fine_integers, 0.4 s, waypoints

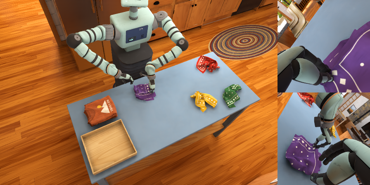R 378 -199 972, 9 16 -98, 48 86 18, 30, tips 13 18 104, 18 60 105, 4 61 105. L 464 -37 873, 0 0 -100, -99 16 0, 0, tips 13 -32 106, 18 -43 106, 5 -43 106. Base. Camera 1184 -519 2098, -50 26 -82, 42 91 3
37824,-19894,97157,7722,29862,2707,3026,1312,1782,10412,1770,6045,10522,357,6092,10537,46372,-3687,87257,-20328,23899,12,0,1296,-3206,10569,1788,-4255,10563,494,-4313,10649,0,0,0

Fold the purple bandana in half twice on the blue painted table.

37828,-19885,97153,7693,29871,2704,3053,1307,1761,10413,1783,6058,10540,360,6145,10554,46343,-3706,89147,-20330,23904,30,0,1526,-5756,9478,1601,-2711,9876,432,-3377,10137,0,-10,-1
